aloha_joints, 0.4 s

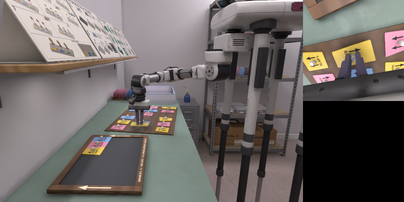R joints 59 82 -94 122 81 -91 -18, 648 20 51, 0 0 -100, 99 -14 0, 12. Torso joints 645. Base. Camera 553 1024 410, 3 -97 -23, -100 -3 -1
[1.025, 1.433, -1.637, 2.127, 1.419, -1.588, -0.322, 0.10, 0.645, 0.000, 0.000, 0.000]

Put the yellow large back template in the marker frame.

[0.820, 1.443, -1.594, 2.060, 1.447, -1.612, -0.239, 0.00, 0.644, 0.000, 0.000, 0.000]
